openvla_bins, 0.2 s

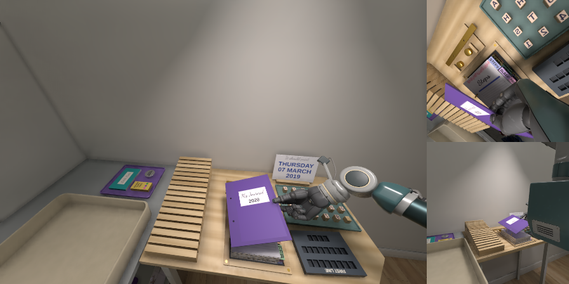R 210 201 475, -99 12 10, 15 77 62, 0, tips 15 40 124, 24 52 126, 6 53 124, -10 42 56, -22 42 51. Base. Camera 580, 0 -84 -55

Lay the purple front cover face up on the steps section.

134 143 128 115 134 147 0 128 128 128 128 128 128 128 128 128 128 128 128 128 128 128 128 128 128
